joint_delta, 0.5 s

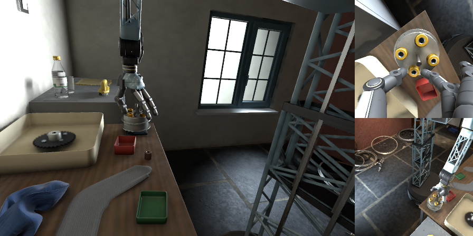R joints 44 76 -23 89 55 28 126, 390 -595 116, 0 0 -100, -67 74 0, 33, tips 0 -29 176, 30 112 166, 0 27 178, -30 112 166. Torso joints 867. Base. Camera 589 202 400, -46 -82 -35, -88 46 8

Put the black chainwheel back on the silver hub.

R450453464509468551536514t500492500i500512491m500508500r500512491 B500500500
